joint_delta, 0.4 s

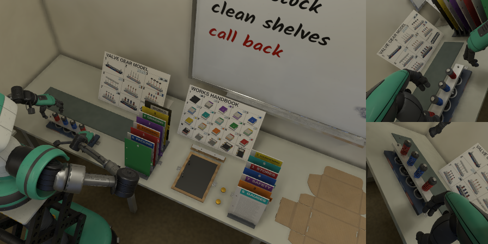R joints 50 54 -83 130 21 -61 56, 355 -61 102, 1 1 -100, 87 50 1, 40, tips 15 19 125, 24 74 126, 7 74 125, -10 41 65, -22 39 59. L joints 20 48 -25 135 43 -80 21, 397 132 217, 0 0 -100, -86 51 0, 60, tips 15 -9 124, 24 -84 125, 6 -84 125, -10 -40 66, -22 -39 59. Torso joints 298. Base. Camera -294 -872 1576, 55 23 -80, 42 -91 3

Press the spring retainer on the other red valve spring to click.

done
